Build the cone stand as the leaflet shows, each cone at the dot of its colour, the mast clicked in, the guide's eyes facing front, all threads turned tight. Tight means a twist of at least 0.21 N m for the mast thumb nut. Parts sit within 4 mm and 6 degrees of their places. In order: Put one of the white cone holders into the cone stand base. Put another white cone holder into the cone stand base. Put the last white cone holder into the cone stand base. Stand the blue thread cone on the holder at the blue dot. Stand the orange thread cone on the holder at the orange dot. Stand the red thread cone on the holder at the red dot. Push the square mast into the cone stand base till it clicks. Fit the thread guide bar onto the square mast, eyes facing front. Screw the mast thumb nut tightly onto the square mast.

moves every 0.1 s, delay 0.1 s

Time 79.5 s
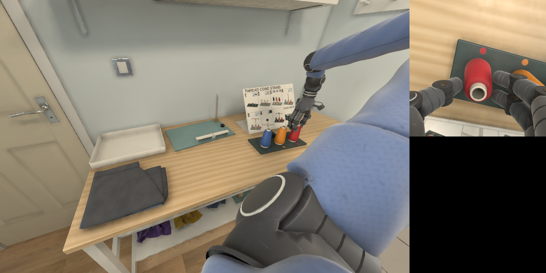C534 R638606441500600499411500454049t500463677i515535678m485535678e636482335 E448533

R486474508
R475472513t500499500
R461474519500500499500
R450477523
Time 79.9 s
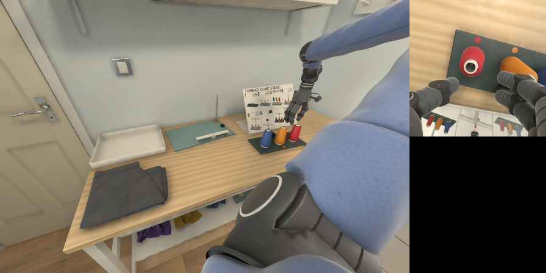C533 R628595447501600499411500454054t500461677i515538678m485538678e630477338 E448533

R445481524500500499500
R443483524501500499500
R443484523
R443484522501501499500
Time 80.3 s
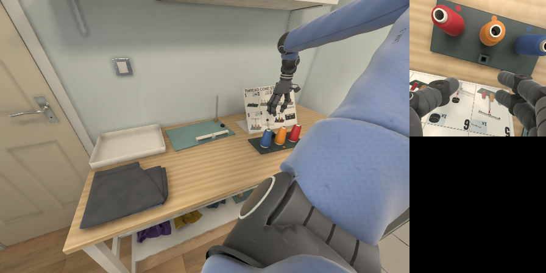C534 R604588457502600500411502454054t500461677i515538678m485538678e621475349 E448533

R443484523
R443484522501501499500
R443484522
R444484522502500499500
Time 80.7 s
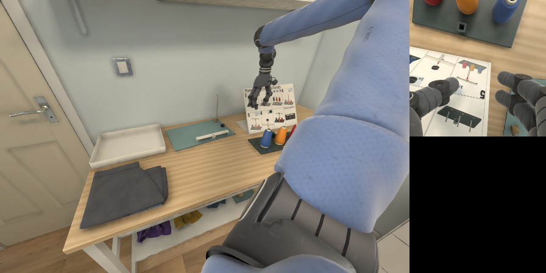C534 R579582467505600500411505455054t500461677i515538678m485538678e607474361 E448533

R444483523
R444484523502500499500
R447486523e453496526
R450487524502501500500e452498526
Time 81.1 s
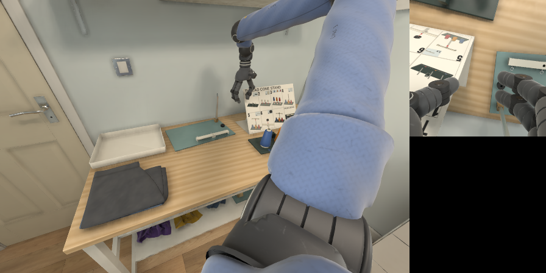C534 R555576478507600502411507456054t500461677i515538678m485538678e588471371 E448533

R455489527e456507528
R461492529501500500500e456512528
R465495531501500500500
R467496532e445508522
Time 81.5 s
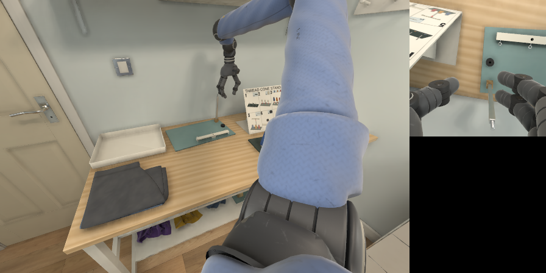C534 R537573491508600502410508456054t500461677i515538678m485538678e567473382 E448533

R469497532502500500500e442507519
R476497529
R484498522
R493499513
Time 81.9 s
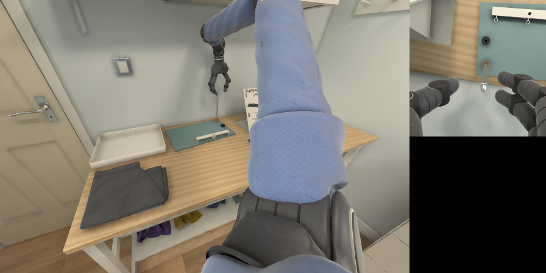C534 R526574503509600503410509456054t500461677i515538678m485538678e547476388 E448533

hold
hold
hold
hold
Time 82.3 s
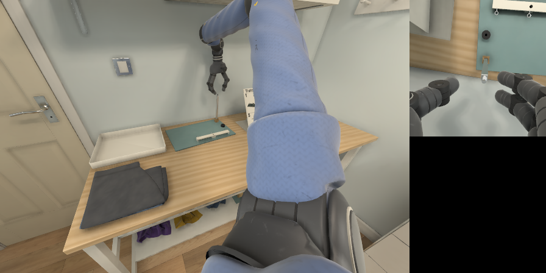C534 R526573505508600504410509456054t500461677i515538678m485538678e546476389 E448533

R500499499
R501499499
R503499498
hold
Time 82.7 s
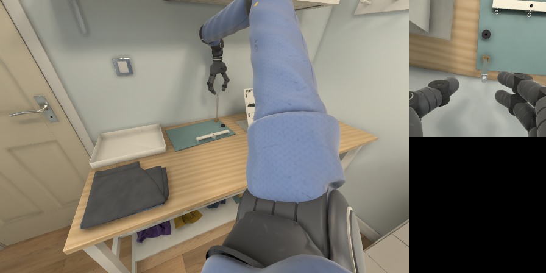C534 R526574505508600504410509456054t500461677i515538678m485538678e547476389 E448533

hold
hold
R499506498t500507500i500493500m500493500
R499515497t500512500i500487500m500488500
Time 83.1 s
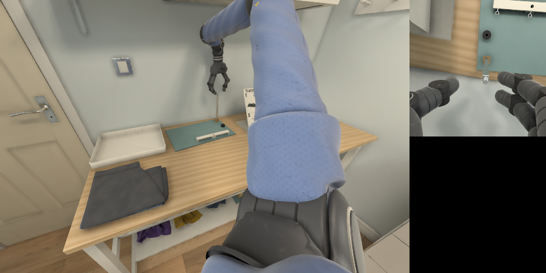C534 R526575505508600504410509456052t500462677i515537678m485537678e547477389 E448533

R500526497t500512500i500487500m500488500
R501532498t500502500i500498500m500499500
R500535498t500506499i500495499m500495499
R500535498t500501500i500498500m500499500
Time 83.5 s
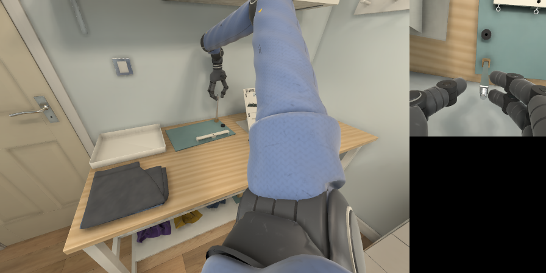C534 R526589504508600504410509456034t500472677i515527678m485528678e552482392 E448533

R500534498t500507498i500493498m500494499
R500531498t500502500i500497500m500498500
R500523499t500503499i500498499
R501516498t500507499i500495499m500495499
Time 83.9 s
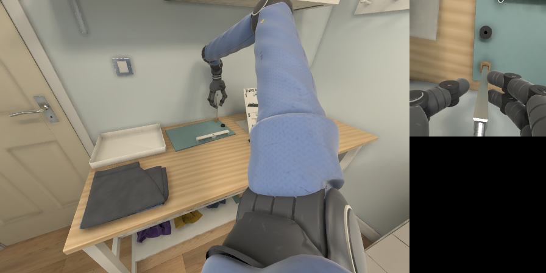C534 R526603504508600504410509457024t500476676i515522678m485524678e555488395 E448533

R500507498t500500501i500499500m500499500
Rt500504499i500496499m500496499
Rt500496501i500503501m500501501
Rt500497501
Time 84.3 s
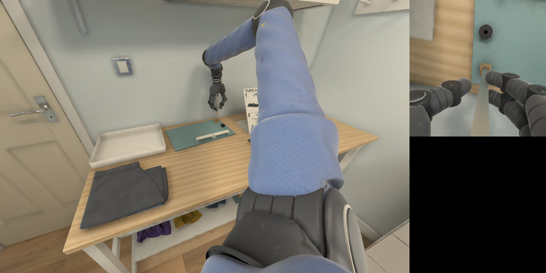C534 R526605504508600504410509457018t500480675i515520677m485521677e556489396 E448533

hold
hold
R500497498
hold
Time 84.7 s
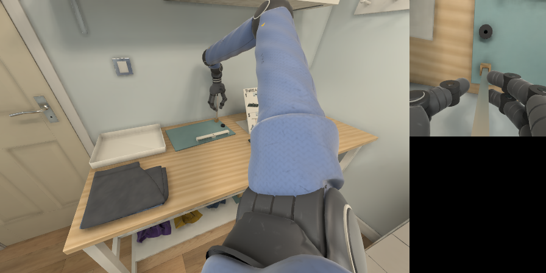C534 R526605504508600504410509457023t500476677i515522678m485522678e556489396 E448533

hold
hold
hold
hold
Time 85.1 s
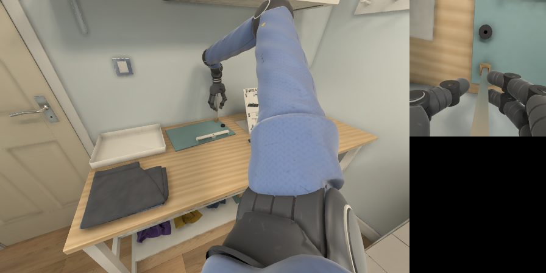C534 R526605504508600504410509457023t500476677i515522678m485522678e556489396 E448533

Rt500501500m500499500
Rt500505500i500496500m500495500
hold
Rt500505500i500496500m500495500
Rt500505500i500496500m500495500
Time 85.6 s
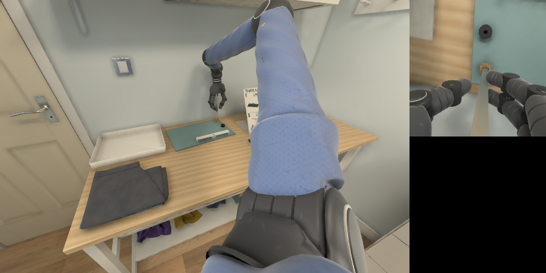C534 R526605504508600504410509457016t500481677i515519678m485518678e556489396 E448533

Rt500505500i500496500m500495500
Rt500505500i500496500m500495500
Rt500505500i500495500m500494500
Rt500505500i500495500m500494500
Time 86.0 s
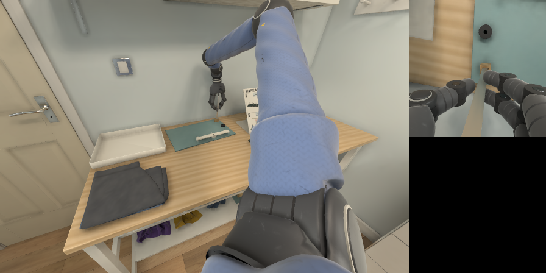C534 R526605504508600504410509457006t500487677i515516678m485514678e556489396 E448533

Rt500505500i500495500m500494500
Rt500500499i500494500
Rt500499499i500494499
Rt500502499i500498499m500497499
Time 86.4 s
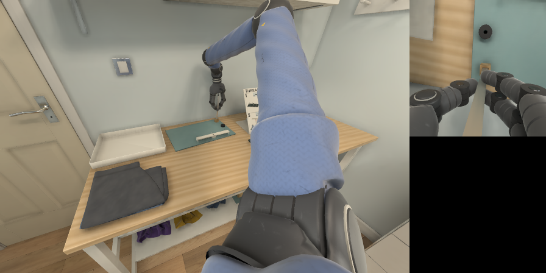C534 R526605504508600504410509457000t500489677i515512679m485509679e556489396 E448533

Rt500506499i500497498m500496498
Rt500509497i500496497m500494497
Rt500509497i500494498m500493497
Ri500495498
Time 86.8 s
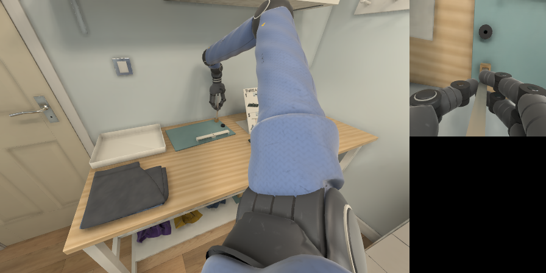C534 R526605504508600504410509457000t500492676i515510677m485507678e556489396 E448533

R499490498t500503499i500498500m500497499
R499480498t500503499m500497499
R502471496
R505468492i500497499m500496499
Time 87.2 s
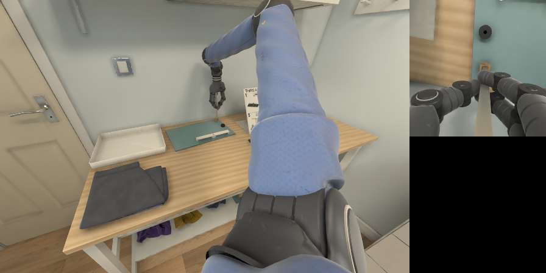C534 R526600504508600504410509456000t500493676i515509678m485506678e555486394 E448533

R512472484500497500500t500505498e512491492
R519479474499493500500i500496498m500495498e528491488
R525485467499490500500t500506497i500496498
R525490466499487500500i500495498m500494497e540494484
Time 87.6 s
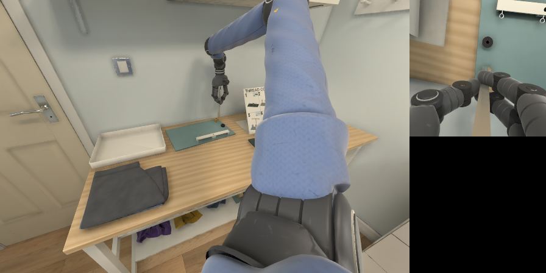C534 R532590496507600505414509450000t500493676i515508677m485505678e569479386 E448533

R524493466499484500500t500506497e539497484
R525495467498483500500
R527495467498481500500
R529495467499480500500
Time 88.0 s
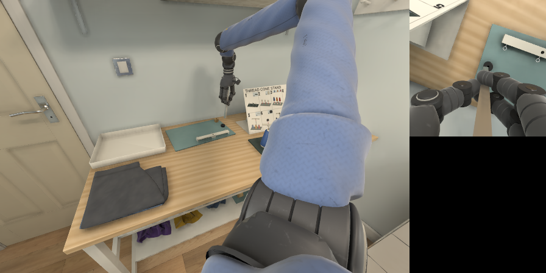C534 R542587483506600506428508431000t500494676i515508677m485505677e587475376 E448533

R530496467499479500500
R535497469499476500500
R540499470499474500500
R546500472499472500500
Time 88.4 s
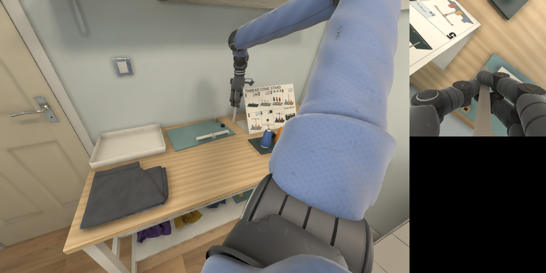C534 R557587470503600507455508411000t500494676i515508677m485505677e603472363 E448533

R553502474499470500500
R560504475500469500500
R563505477501470500500
R562506479501473500500
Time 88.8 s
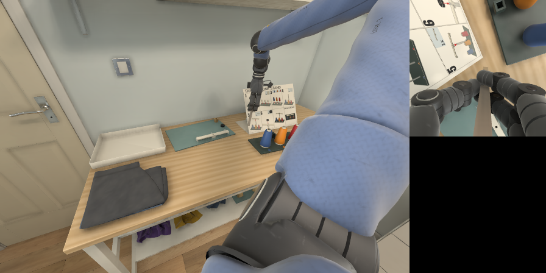C534 R580589459499600508499508400000t500494676i515508677m485505677e615468347 E448533

R559507481500479500500
R553506483500485499500
R540505487501492499500
R525503491
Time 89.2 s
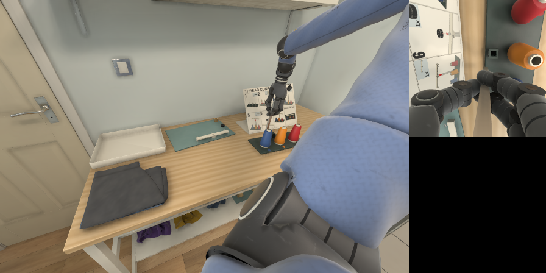C534 R604593452497600508527509404000t500494676i515508677m485505677e621467338 E448533

R511500495
hold
hold
hold
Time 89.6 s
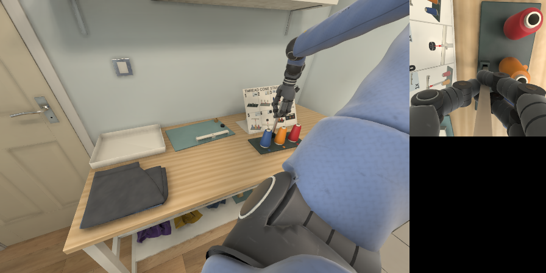C534 R609594451497600509527509404000t500494676i515508677m485505677e622467336 E448533

hold
hold
R499499500
hold
hold
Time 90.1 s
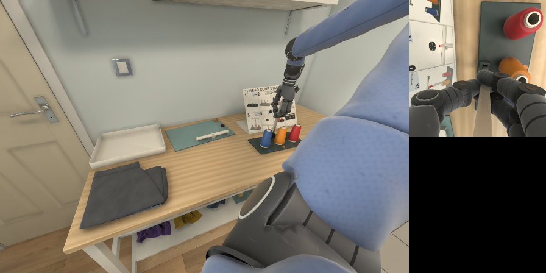C533 R609594451497600509527509404000t500494676i515508677m485505677e622467337 E448533

R500498499500499500500
hold
hold
R499500499500499499500
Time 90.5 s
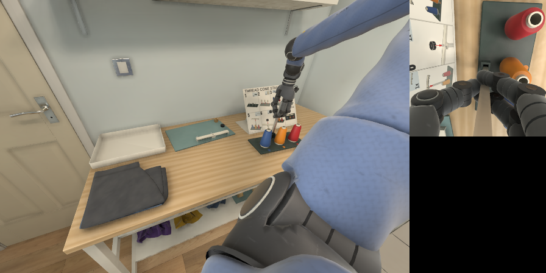C534 R609594451497600509528509405000t500494676i515508677m485505677e622467337 E448533

R498502499500498499500
R499503499
R500503499
R500504498
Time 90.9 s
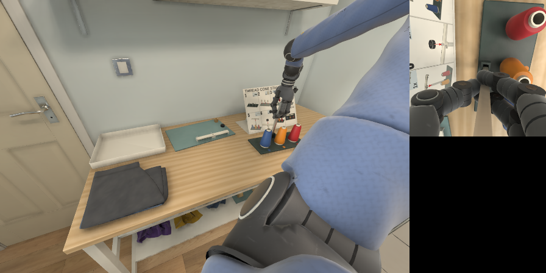C534 R608596451498600508530509405000t500494676i515508677m485505677e621467338 E448533

R500504498
R500505499
R500498499
hold
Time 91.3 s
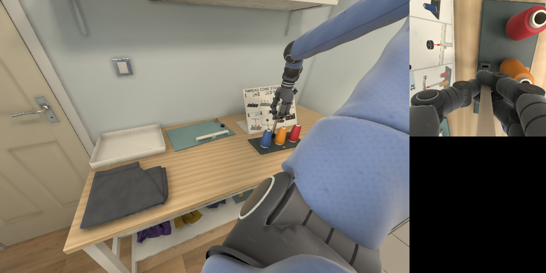C533 R608597451498600509530509405000t500494675i515506677m485503677e622468339 E448533

R499498499
Rm500496499
hold
hold
hold
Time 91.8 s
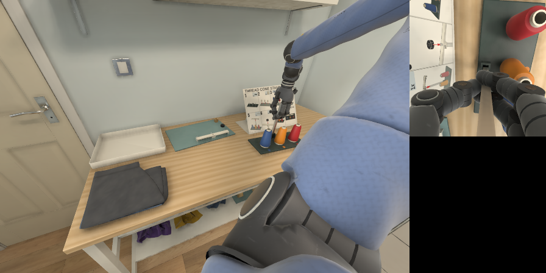C533 R608597451498600509530509405000t500494675i515507677m485504677e622467338 E448533

R499499499
R499500499
R500502499
R500504499
R500498499
hold
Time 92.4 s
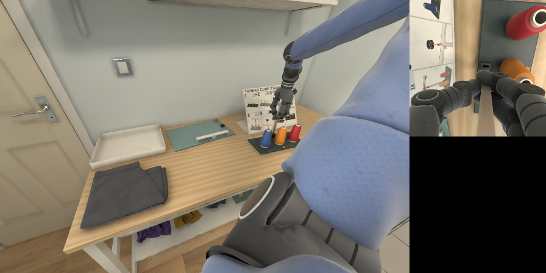C533 R608597451498600508530509405000t500494675i515507677m485503677e622468339 E448533

hold
hold
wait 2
R500494498
R500490498
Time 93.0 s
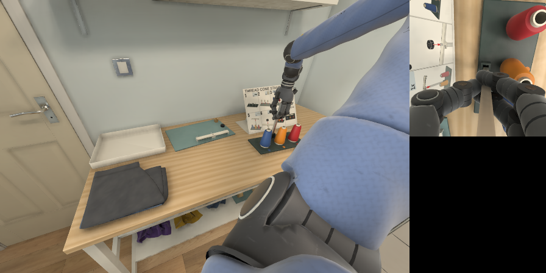C534 R608596451498600508530509405000t500495675i515507677m485503677e621467338 E448533

R499491499
hold
R500498499
hold
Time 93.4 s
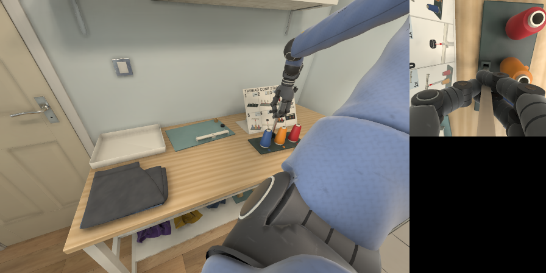C534 R608594451498600509530509405000t500495675i515507677m485503677e621466338 E448533

hold
hold
R500498498
R501498498
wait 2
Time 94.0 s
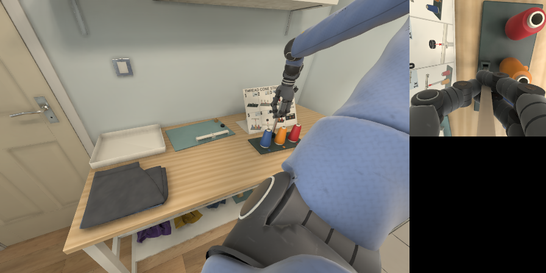C534 R608594451498600509530509405000t500495675i515507677m485503677e621466337 E448533

hold
R500499499
R499502500
R499504500500501500500
R500504500
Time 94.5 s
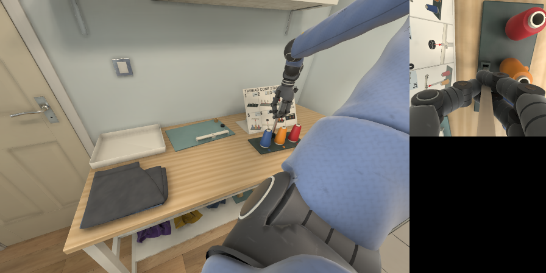C533 R608596451498600508530509405000t500495675i515507677m485503677e621467338 E448533

R500503499
R500503498
R499504498
R500498499
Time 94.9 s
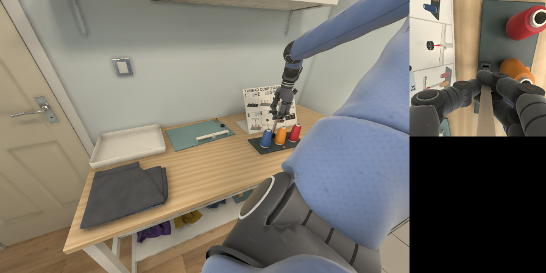C533 R608597452498600509529509405000t500495675i515506677m485503677e622468339 E448533

hold
hold
Rt500505498
hold
